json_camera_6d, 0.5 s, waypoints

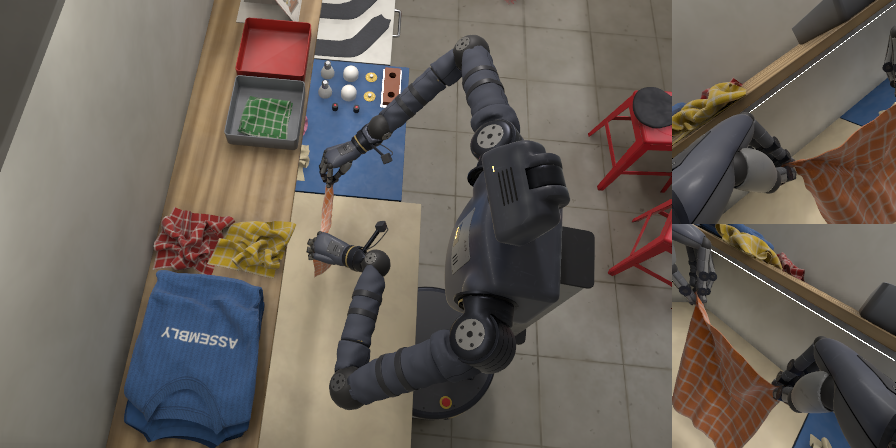R -17 -123 1678, -30 67 68, -88 8 -47, 0, tips 14 42 125, 21 52 126, 4 48 126, -12 47 121, -28 49 110. L -48 58 1571, -34 11 94, 84 47 25, 0, tips 13 -37 126, 19 -49 125, 5 -47 124, -13 -47 122, -27 -49 109. Base. Camera 1784, 1 -39 -92
{"right": {"position": [-0.017, -0.123, 1.678], "rotation": [0.366, 0.739, -0.566, -0.881, 0.081, -0.465], "gripper": 0.000, "thumb": [0.014, 0.042, 0.125], "index": [0.021, 0.052, 0.126], "middle": [0.004, 0.048, 0.126], "ring": [-0.012, 0.047, 0.121], "little": [-0.028, 0.049, 0.110]}, "left": {"position": [-0.048, 0.058, 1.571], "rotation": [0.417, -0.874, 0.250, 0.843, 0.475, 0.251], "gripper": 0.000, "thumb": [0.013, -0.037, 0.126], "index": [0.019, -0.049, 0.125], "middle": [0.005, -0.047, 0.124], "ring": [-0.013, -0.047, 0.122], "little": [-0.027, -0.049, 0.109]}, "base": [0.000, 0.000, 0.000]}

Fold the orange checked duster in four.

{"right": {"position": [-0.024, -0.135, 1.659], "rotation": [0.415, 0.779, -0.470, -0.839, 0.128, -0.529], "gripper": 0.000, "thumb": [0.017, 0.067, 0.115], "index": [0.020, 0.037, 0.120], "middle": [0.005, 0.041, 0.123], "ring": [-0.012, 0.047, 0.121], "little": [-0.028, 0.050, 0.110]}, "left": {"position": [-0.051, 0.063, 1.573], "rotation": [0.426, -0.871, 0.245, 0.834, 0.483, 0.268], "gripper": 0.000, "thumb": [0.018, -0.064, 0.115], "index": [0.019, -0.035, 0.119], "middle": [0.005, -0.043, 0.122], "ring": [-0.013, -0.047, 0.122], "little": [-0.027, -0.050, 0.109]}, "base": [0.000, 0.000, 0.000]}
